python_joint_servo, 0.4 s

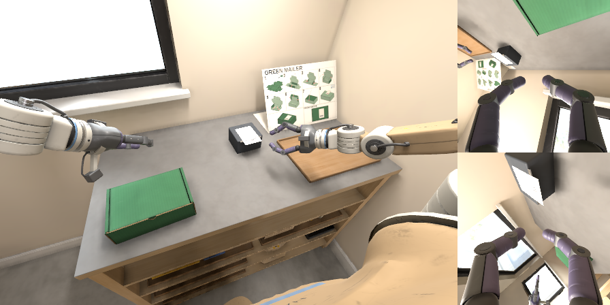R joints 80 90 -121 99 15 15 -68, 458 -462 155, 83 41 -39, -54 38 -75, 26, tips 0 -21 146, 0 21 146. L joints 89 11 -75 77 -58 -9 26, 528 -47 263, 38 -61 -70, 63 72 -29, 25, tips 0 21 146, 0 -20 147. Torso joints 575. Base. Head -32 43. Camera 88 -46 590, 62 -38 -69, -52 -85 0
right.servo_j([1.404, 1.563, -2.108, 1.726, 0.261, 0.263, -1.187])
right.gripper.move(0.026)
right.move_thumb(0.000, -0.021, 0.146)
right.move_index(0.000, 0.021, 0.146)
left.servo_j([1.562, 0.197, -1.311, 1.350, -1.012, -0.152, 0.462])
left.gripper.move(0.025)
left.move_thumb(0.000, 0.021, 0.146)
left.move_index(0.000, -0.020, 0.147)
torso.move(0.575)
base.move(0.000, 0.000, 0.000)
head.move(-0.550, 0.752)

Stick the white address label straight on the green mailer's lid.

right.servo_j([1.304, 1.453, -2.166, 1.651, 0.493, 0.204, -1.271])
right.gripper.move(0.016)
right.move_thumb(0.000, -0.016, 0.145)
right.move_index(0.000, 0.016, 0.146)
left.servo_j([1.562, 0.196, -1.312, 1.347, -1.011, -0.151, 0.461])
left.move_index(0.000, -0.021, 0.147)
